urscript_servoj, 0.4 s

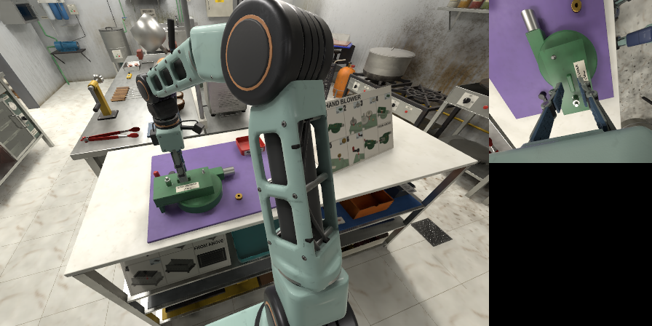R joints 4 24 30 93 -13 65 -60, 504 159 141, 1 0 -100, -100 2 -1, 36. Torso joints 305. Base. Camera 0 109 589, 71 -24 -66, -31 -95 0
servoj([0.0694, 0.4269, 0.5195, 1.6298, -0.2334, 1.1380, -1.0469])
rq_move(189)
set_torso([0.305])
set_base([0.000, 0.000, 0.0000])

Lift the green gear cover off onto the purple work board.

servoj([0.0675, 0.4365, 0.5163, 1.6461, -0.2394, 1.1125, -1.0436])
set_base([0.000, 0.000, 0.0002])
